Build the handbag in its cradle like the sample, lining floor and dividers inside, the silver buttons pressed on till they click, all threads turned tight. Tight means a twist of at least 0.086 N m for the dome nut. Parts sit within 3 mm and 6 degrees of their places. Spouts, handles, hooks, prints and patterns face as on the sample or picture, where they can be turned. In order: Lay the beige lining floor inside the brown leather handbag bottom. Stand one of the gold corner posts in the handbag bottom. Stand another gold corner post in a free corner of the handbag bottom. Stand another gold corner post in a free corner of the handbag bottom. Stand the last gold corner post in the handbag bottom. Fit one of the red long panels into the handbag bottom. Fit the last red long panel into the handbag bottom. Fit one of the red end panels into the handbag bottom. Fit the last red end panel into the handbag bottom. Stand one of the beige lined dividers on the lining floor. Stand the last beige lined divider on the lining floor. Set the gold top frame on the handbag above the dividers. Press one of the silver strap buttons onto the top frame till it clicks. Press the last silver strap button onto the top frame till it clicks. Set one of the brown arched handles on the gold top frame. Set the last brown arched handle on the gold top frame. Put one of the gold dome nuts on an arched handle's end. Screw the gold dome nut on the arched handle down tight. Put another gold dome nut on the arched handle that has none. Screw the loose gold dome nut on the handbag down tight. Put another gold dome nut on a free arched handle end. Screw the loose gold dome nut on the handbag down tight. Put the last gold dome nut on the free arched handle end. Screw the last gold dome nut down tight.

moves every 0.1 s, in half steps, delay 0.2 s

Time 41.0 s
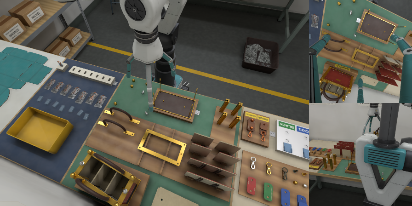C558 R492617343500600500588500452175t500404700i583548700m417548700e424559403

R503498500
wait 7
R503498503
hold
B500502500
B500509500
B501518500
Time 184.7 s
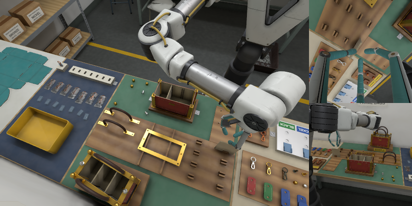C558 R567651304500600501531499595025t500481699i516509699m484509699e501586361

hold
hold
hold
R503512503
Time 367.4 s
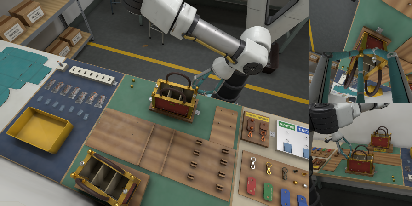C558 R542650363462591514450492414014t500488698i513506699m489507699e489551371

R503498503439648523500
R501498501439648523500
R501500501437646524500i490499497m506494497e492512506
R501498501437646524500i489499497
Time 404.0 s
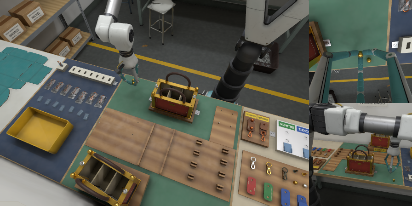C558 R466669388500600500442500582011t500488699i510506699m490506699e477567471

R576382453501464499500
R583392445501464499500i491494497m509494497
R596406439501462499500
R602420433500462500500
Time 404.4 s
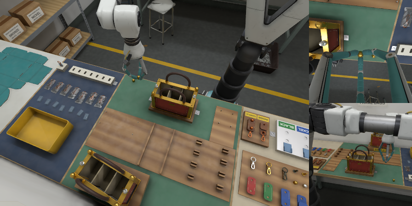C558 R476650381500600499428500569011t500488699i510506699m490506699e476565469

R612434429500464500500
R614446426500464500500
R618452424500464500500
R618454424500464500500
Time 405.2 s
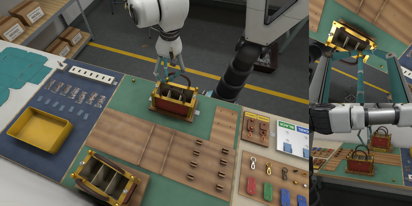C558 R512628357500600500405500533011t500488699i510506699m490506699e468559430

R601522438499456499500
R580560451499456499500
R550592470499460499500
R525602485499466499500
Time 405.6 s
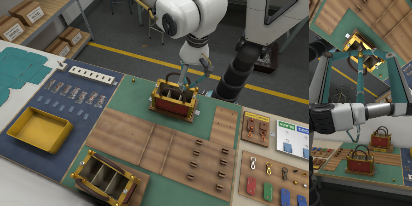C558 R529627345500600501401500511011t500488699i510506699m490506699e471553409

R511590497499474499500
R504568501499480499500m508493497
R504540501
hold
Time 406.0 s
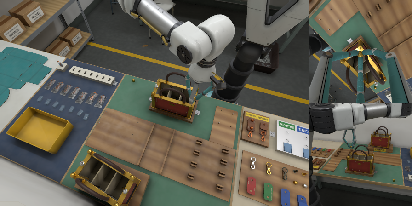C558 R533641342500600501400501493011t500488699i510506699m490506699e471559404

R503504500
R503500500499500501500i492493497m510494496
hold
hold
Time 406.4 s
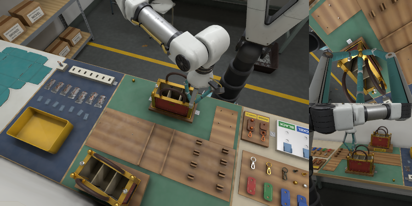C558 R534646342501600500401501488011t500488699i510506699m489505700e471561404

hold
R504500501
R503504503
R503508503
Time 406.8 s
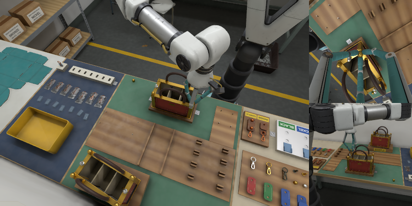C558 R533646342500600500401500488011t500488699i511505699m490505699e471561404

R503510503e500498503
R503512500e499500504
R503512500
R503508500
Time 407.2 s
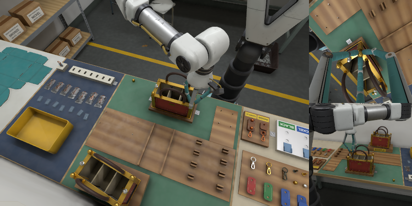C558 R533648342500600500401500488011t500488699i511505699m490505699e471562404

hold
hold
Ri490494496m508494496
hold
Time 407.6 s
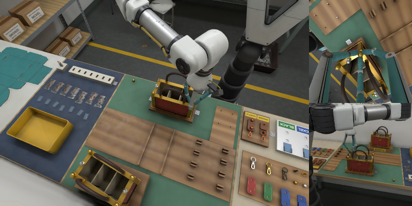C558 R533650342500600500401500488011t500488699i511505699m490505699e472562404

hold
R504498501502542504500
R506498500502584510500
R508498500502614521500
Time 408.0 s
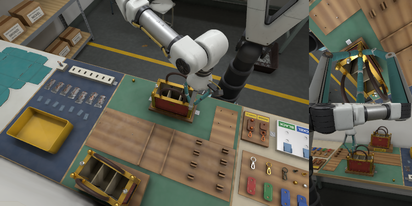C558 R533650342500600500400500492011t500488699i511505699m490505699e472562403

R513498498501618534500e532488418
R514498497499616545500e542480395
R515498495495614553500e556480383
R515498495488612554500e561488385
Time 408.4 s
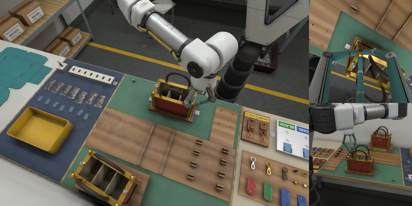C558 R534650342490599504411489544011t500488699i511505699m490505699e474561397

R514498497481612553500
R513500498469622545500
R507498498456632536500
R504496501445642528500
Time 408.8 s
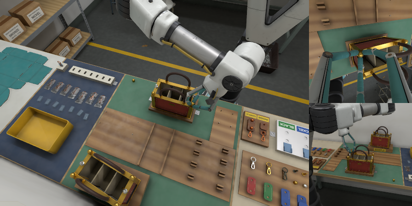C558 R534649342466593512459474587011t500488699i511506700m490505699e483559378

R501496501440646524500e500488500
R501496501439648523500
R501496501439648523500e501486501
R501498501439648523500
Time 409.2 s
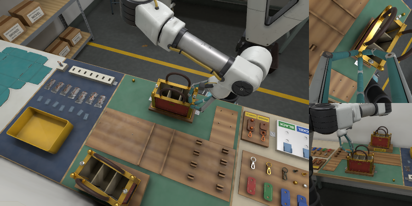C558 R534649342462591514535500594011t500488699i510506699m489505699e486561373

R500498500437648524500i493493496
R500500500437648524500
R500498500442642522500e495514506
R500498500458604516500
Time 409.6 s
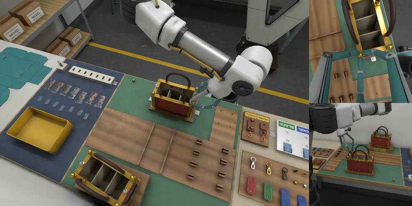C558 R534649342462591514588532534011t500488699i510506699m489506699e487560373

R500498503475560510500
hold
hold
hold
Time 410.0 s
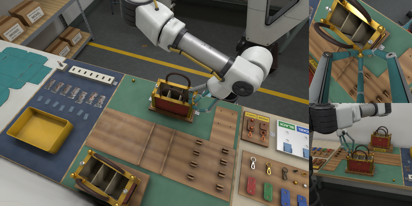C558 R534649342462591514588541476011t500488699i511506699m490506699e486562373

hold
R501498501
hold
hold
hold
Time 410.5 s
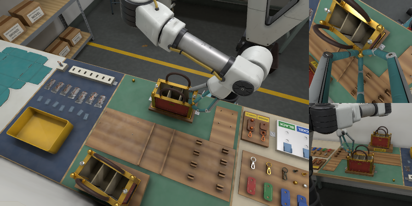C558 R534649342462591514588541474011t500488699i511506699m490506699e486562373

R501498501521454492500t500504499i494495498m505496498
R500500503538410486500t500501500i499499500m501499500
R500500503554372479500t500499500i501500500m499500500
R500500503560358479500t500499500i501501500m499501500
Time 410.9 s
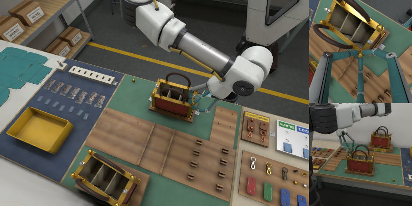C558 R534649342462591514589541478011t500488699i511506699m490506699e486562373

R501498501561354477500t500498500i502501500m498501500e500478500
R503498500561352477500
R503498500561352477500
R504498501561352477500
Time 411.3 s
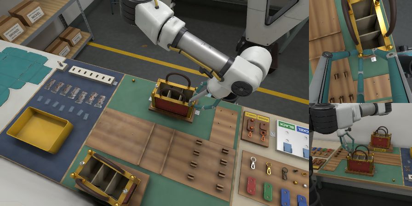C558 R534649342462591514575522562017t500486699i513508699m487508699e487559373

R503498500561352477500
R504498501561352477500e504486498
R503498500561352477500
R503498500561352477500t500499500i501500500m499500500
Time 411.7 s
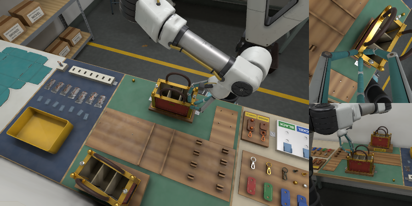C558 R534649342462591514516491598018t500485699i513508699m487508699e487557372

R501498501561352477500
R501498501561352477500t500498500e500484503
R504498501561352477500i501501500m499501500
R504498501561352477500
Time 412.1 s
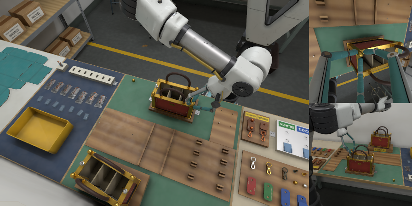C558 R534649342462591514432462563019t500484699i514508699m486508699e488555372

R504498501561352477500
R501498501561352477500
R501498501561354477500
R503498500561354477500e501488501
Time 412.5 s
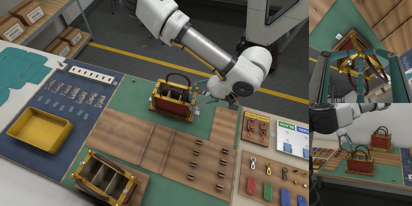C558 R534649342462591514409465480022t500483699i515509699m485509699e489553371

R503498500561352477500
R503498500556366481500t500502500i498499500m502499500
R501498501525440490500t500504500i496498500m504498500
R503498500489528506500i496498500m504498500
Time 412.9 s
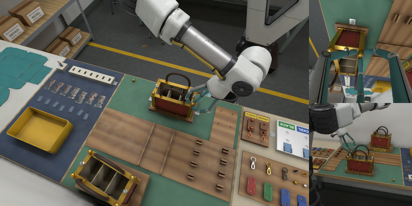C558 R534649342462592514452493412021t500483699i515509699m485509699e489551371

R503498500460600515500i497498499m502498499e496506504
R504498501446632521500t500505498i493496497m507495497
R504498501442642522500t500507497i490495496m509494496
R503498503439644523500i491496497
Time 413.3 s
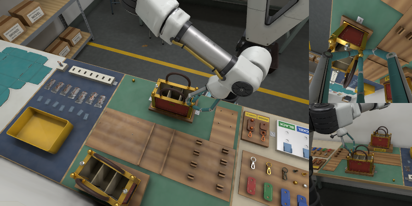C558 R534649342462591514444489418014t500487699i512506699m489507699e489551371

R501498501439646523500i490496497m508493497
R501498501439646523500t500505499i490497497m508492497e493508507
R501498501439646523500
R501498501440646524500i489498496m506491497
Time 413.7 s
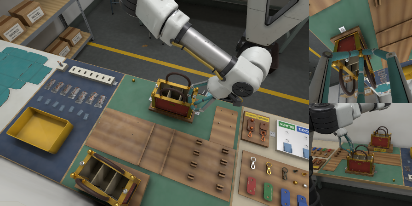C558 R534650342462591514409465478012t500489698i511505699m490508698e489553371

R503498503440646524500
R503500503440646524500
R504500501439644523500
R504500501439644523500e496510504
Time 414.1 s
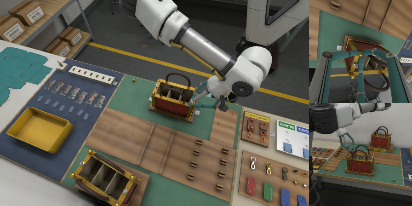C558 R534649342462591514430461560011t500488698i510506699m491507698e488554372

R504500501439644523500
R503500500439646523500
R503498500439646523500t500507498m505493498
R503498500439646523500
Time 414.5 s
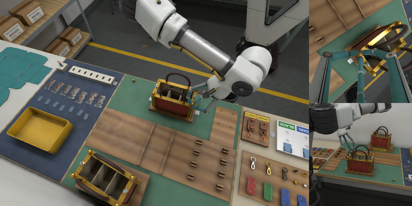C558 R534649342462591514511489599011t500487699i510506699m491506698e487557372

R501500501440646524500i492497497
R501500501440646524500e496514504
R501500501440646524500
R501500501443638521500
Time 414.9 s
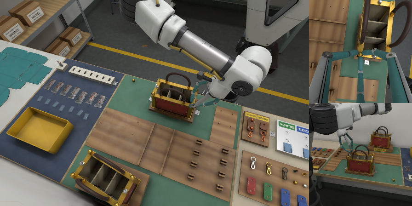C558 R534649342462591514578523559011t500487699i509506698m490505698e487560373

R501502501458602516500t500508497i494497498
R500500500
hold
R501500501496506502500i495495499m507494497
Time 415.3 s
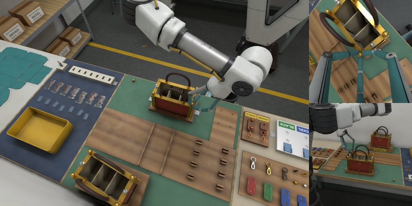C558 R534649342462591514591539488011t500487699i509506697m489505699e486562373

hold
hold
hold
R501500501520456493500t500504499i497498499m504497499
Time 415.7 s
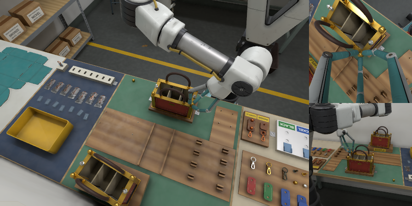C558 R534649342462591514590540482011t500488699i510506698m490505699e486562373

R501500501538412486500t500500501i499500500m500500501
R501500501553374481500t500499500i501500500m499500500
R501500501557360479500t500498500i502500500m499501500e504480498
R501498501560356479500m499502499
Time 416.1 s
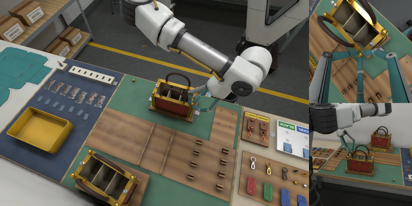C558 R534649342462592514593536510013t500487699i510507698m488505699e486561373

R503498500560354479500i501500500
R504498501560354479500
R504498501560354479500
R504498501561356477500
